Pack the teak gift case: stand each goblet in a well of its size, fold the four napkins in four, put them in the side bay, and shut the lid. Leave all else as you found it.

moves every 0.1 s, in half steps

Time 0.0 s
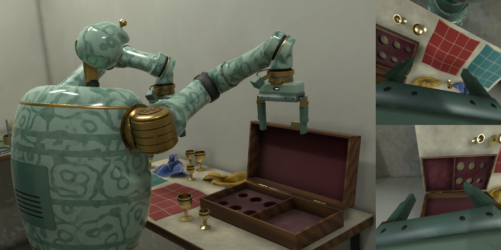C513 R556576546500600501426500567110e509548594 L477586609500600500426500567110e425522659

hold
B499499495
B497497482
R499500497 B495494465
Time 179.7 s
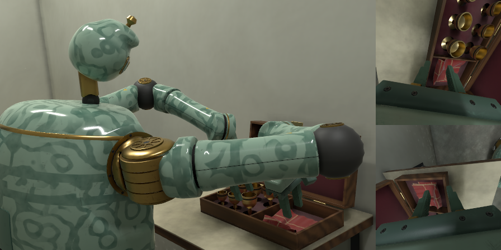C513 R554620518517596524425528440037e554556434 L527620554524596517575471559037e463548592

R487464464477510506503 L459466501489504517503
R491474473482508504500 L469476500491504513500
R493486483489504503500 L482484500495502509500
R496492491494502504500 L491492500
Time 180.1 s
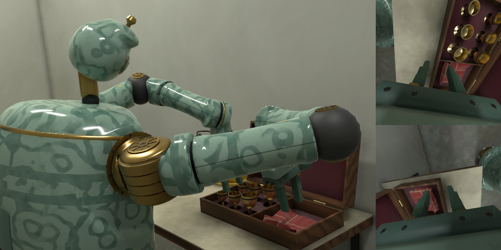C513 R552615513515598512421519441040e553550435 L521615554516598510579481559040e459545595

L496496500499500502500
hold
R500500500 L500500500
R500500500501500498497 L501500498500500500497
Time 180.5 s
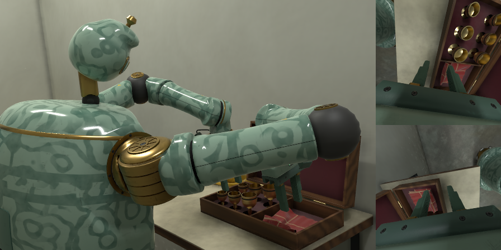C513 R552614512513599510421517442040e553550435 L520614554514598510579483559040e459545595

R504502506502500501500 L506502501
R506504514504498502493 L512504504500500500493
R515510528509498505500 L526510506
R520516540512498506490 L538516508499500502490
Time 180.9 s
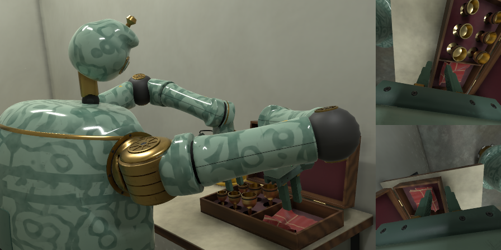C513 R553615515512598514421518441030e554552436 L523616555514599510579483559030e460546594

R526520549516496508500 L548520511
R530520556518494509490 L554522512499500502490
R531522558518496509500 L558522514499500502500
R533522559520496510490 L558522514499500502490
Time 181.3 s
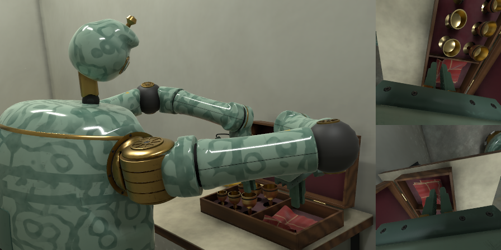C513 R560620527505597525421519441010e555558441 L535620558512599509579485559010e466553588

R532524561520496510500 L556526513
R532526557518496509500 L552530513500500500500
R530534551511496505500 L544536511
R531538545 L536540509
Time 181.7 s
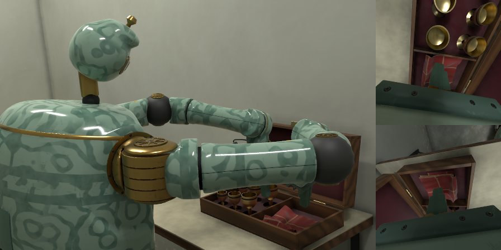C513 R567626539498593536422520441000e555566449 L546627560510599508580487559000e473561580

R527540539503500499500 L529540508
R524534532 L523538507
R516524522 L513528505
R509516513 L507516504
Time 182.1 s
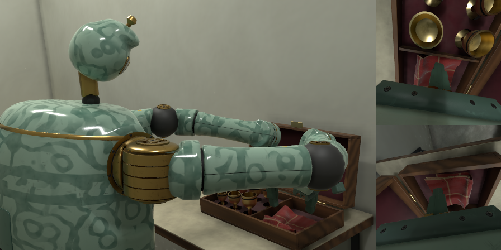C513 R572634546497593536422521441000e554571457 L551635562511599508580487559000e475568574

Re500496509 L504504502
L501500498
R500498500
hold
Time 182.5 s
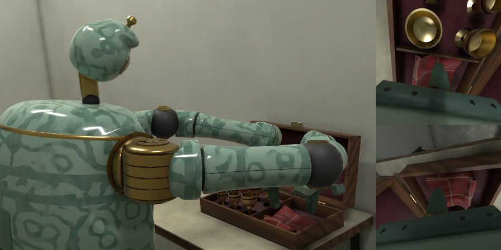C513 R573635546498593537422521442000e554571458 L551636562511599508580486559000e476568573

hold
R498502499 L499502502
R498506499 L500506500
R501512498 L498512499
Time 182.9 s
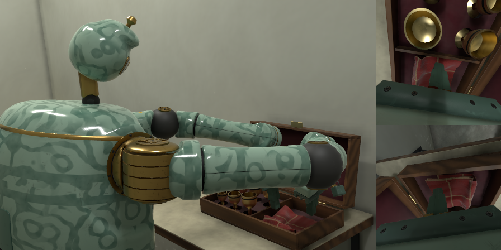C513 R573636546498593537422521442000e554571458 L552637562511599508580486559000e476569573

R503518499 L498516499e503504495
R502524501 L498522499e501506494
R500526500499500502500 L498524499
R500526500 L500522500
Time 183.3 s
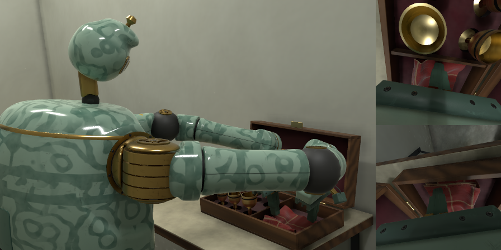C513 R573641546497593536421520442000e553574459 L551642562511599508580486559000e476571572

R500522500 L499518502
R500514500 L498514499
R500508500 L498508499
hold
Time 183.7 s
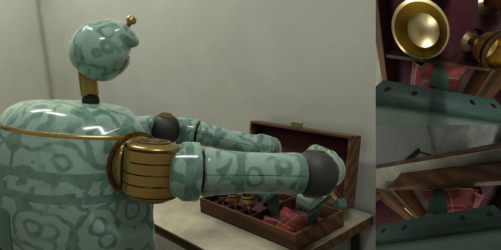C513 R573644546497593536421520442000e553576460 L551645562511599508580486559000e476573571

hold
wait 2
L500500500
R500500500 L500502500
R500502500 L500504500
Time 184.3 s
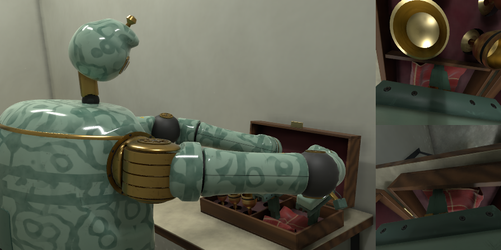C513 R574645547497593536421521442000e552576460 L551645562511599508580486559000e476573571

R497504501
L498502499
hold
R500500500 L498502499
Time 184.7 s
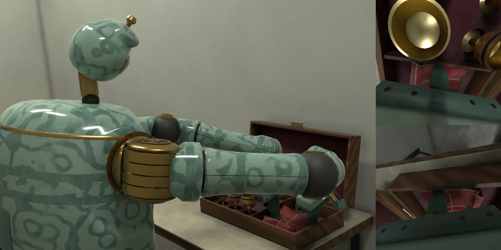C513 R573645547497593536421520442000e552576460 L551646562511599508580486559000e476573571

hold
R499502502 L500502500
hold
hold
L500502500
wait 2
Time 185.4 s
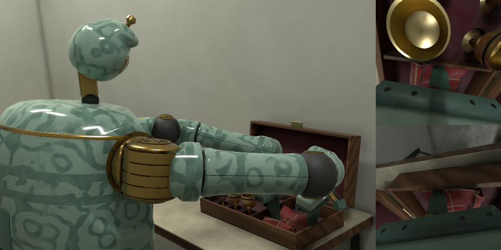C513 R573645547497593536421521442000e552577461 L552646562511599508580486559000e476574570

hold
R500500500
R502500501
R504500505
R506500505
R508500506
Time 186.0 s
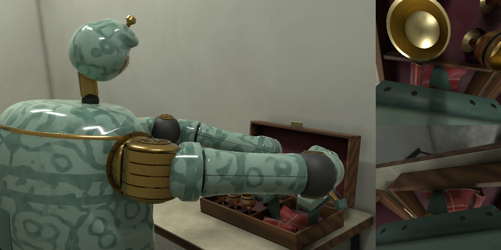C513 R574645548497593536421520442000e552577462 L552646562511599508580486559000e476574570

R508500506
R507500508
R507498508
R508498506
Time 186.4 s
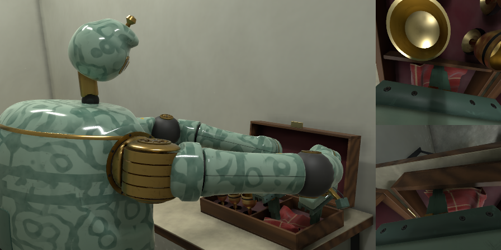C513 R576645549497593536421520442000e551577464 L552646562511599508580486559000e476574570

R508498506
R507500508
R505500507
R503500504
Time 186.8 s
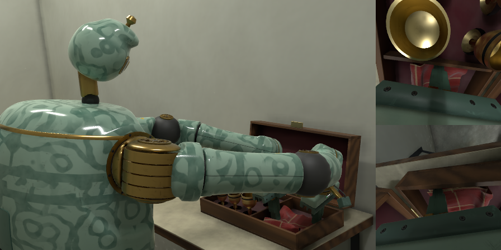C513 R577645551497593536421520442000e551578466 L552646562511599508580486559000e476574570

R502500501
hold
hold
R500496500 L497498501
R498492499 L497494501
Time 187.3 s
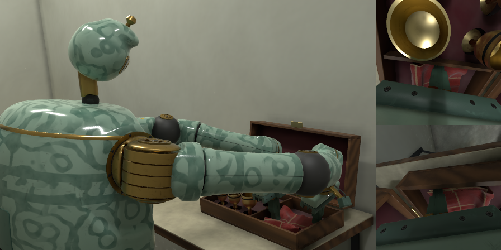C513 R578645551497593536421521442000e551578466 L552646562511599508580486559000e476574571

R498486499 L498488499
R497478496 L499478497
R496472494 L498472499
R496470494 L498468499
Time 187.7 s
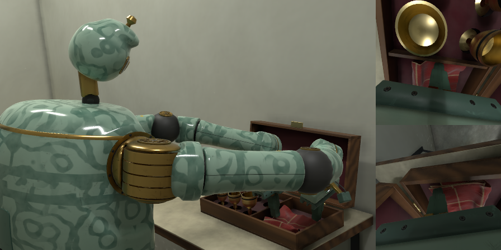C513 R577641550497593537421521442000e551576465 L551642562511599508580486559000e476571572

R496470495 L496470498
R493468492500500500510 L493468496500500500510
R484466478496502498507 L482466495500500500507
R474466467492502498500 L470464493499500502503
